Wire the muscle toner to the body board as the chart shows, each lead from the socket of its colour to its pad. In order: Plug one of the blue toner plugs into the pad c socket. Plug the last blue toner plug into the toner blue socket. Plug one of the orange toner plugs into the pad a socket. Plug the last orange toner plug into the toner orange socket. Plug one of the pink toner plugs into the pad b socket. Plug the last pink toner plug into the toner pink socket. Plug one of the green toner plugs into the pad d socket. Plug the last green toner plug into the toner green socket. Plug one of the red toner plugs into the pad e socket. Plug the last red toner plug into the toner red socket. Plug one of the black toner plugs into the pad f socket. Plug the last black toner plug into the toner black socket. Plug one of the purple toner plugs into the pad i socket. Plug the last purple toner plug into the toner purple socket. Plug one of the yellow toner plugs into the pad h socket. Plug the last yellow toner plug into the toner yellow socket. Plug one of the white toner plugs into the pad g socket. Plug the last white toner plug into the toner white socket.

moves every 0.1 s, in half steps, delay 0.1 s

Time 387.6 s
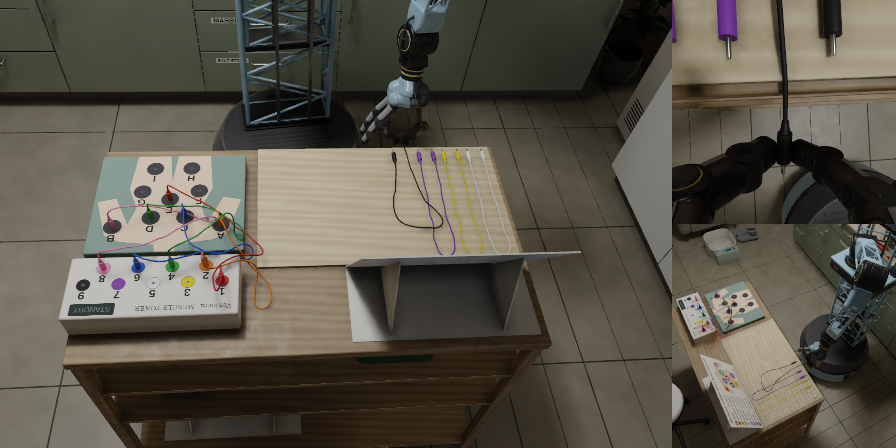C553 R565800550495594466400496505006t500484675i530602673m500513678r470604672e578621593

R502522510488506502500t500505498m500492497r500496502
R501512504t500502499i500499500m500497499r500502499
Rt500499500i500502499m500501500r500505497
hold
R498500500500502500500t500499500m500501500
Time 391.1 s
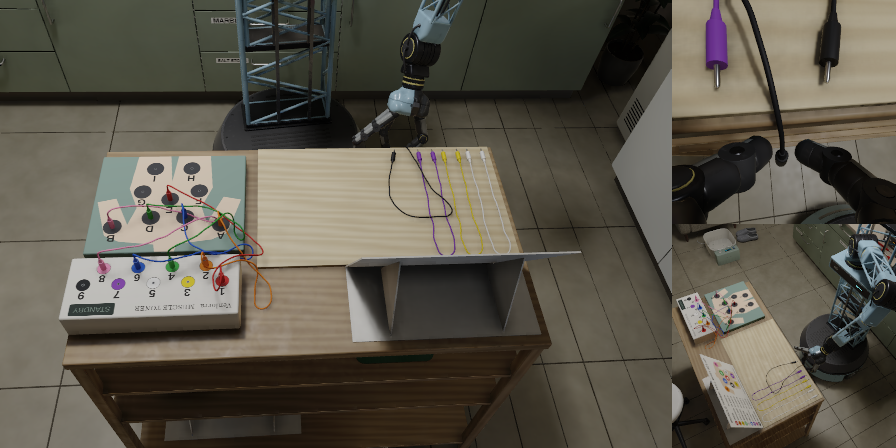C553 R564804543488584447401491508015t500479675i530625657m500517678r470621660e594637610

Rt500504500m500495500
Rt500504501m500495500
Rm500495500
Rt500504500m500495500
Rt500501499m500498499
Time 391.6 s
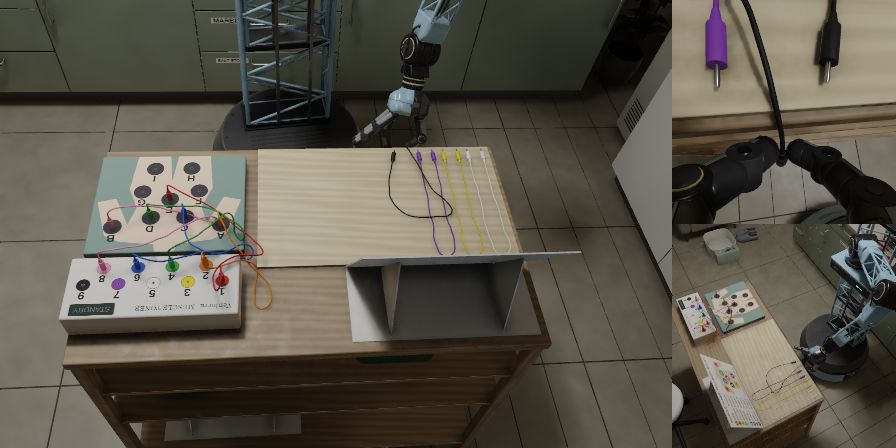C553 R564804543488584447401491508004t500484676i530625657m500511679r470621661e594637610

Rt500504498i500498502m500494497r500502498
Rt500507498i500493506m500490496r500498502
Rt500507498m500490496r500494505
Ri500492507r500493506
Ri500492506m500490496r500492506
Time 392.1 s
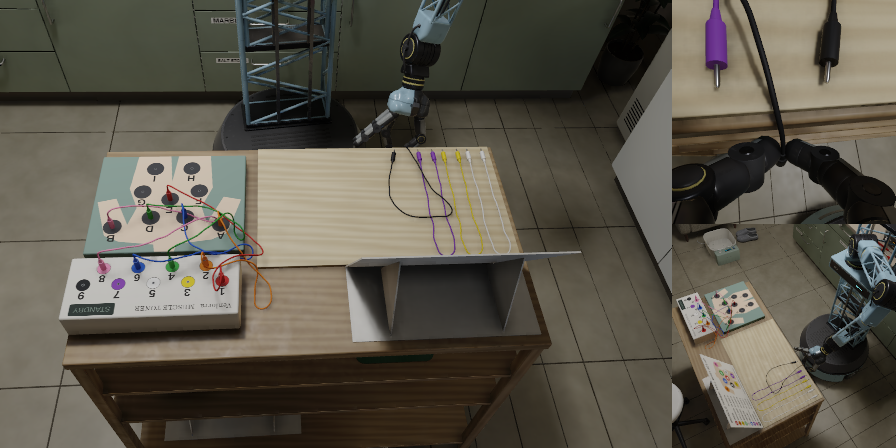C553 R564804543488584447401491508001t500485676i530620661m500510678r470618663e594637610

Ri500492506r500494504
Ri500492506m500489496r500495503
R500492500t500507497i500492505r500496503e507498517
R500482502i500495503r500494503e506490521
R501470504i500498501m500489495e499474516
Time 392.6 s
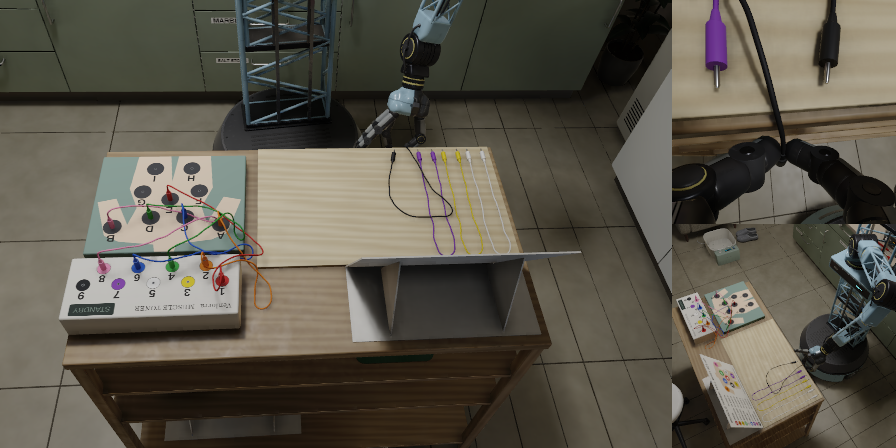C553 R564803543488584447401491508001t500485676i530607671m500510678r470609670e595636612

R496460503t500508497i500496502m500488495r500499500e492462511
R496446503e488450516
R499434504i500495502e486440525
R494424503i500496502e480430526
R486418498i500496502e474424525
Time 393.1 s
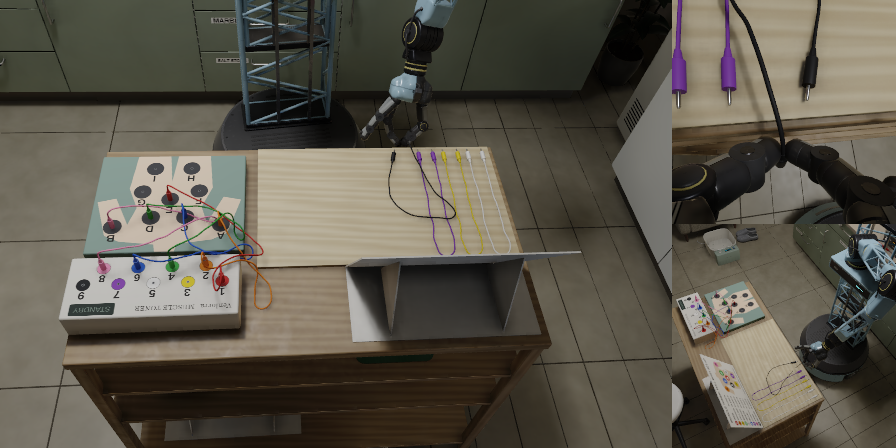C553 R564789544488584447401491508001t500486676i530601673m500510678r470601675e591621617

R476414492i500495502e466422518
R469414487e461422510
R459416482e454422501
R450418478i500498501e446424495
R441426473e441430483
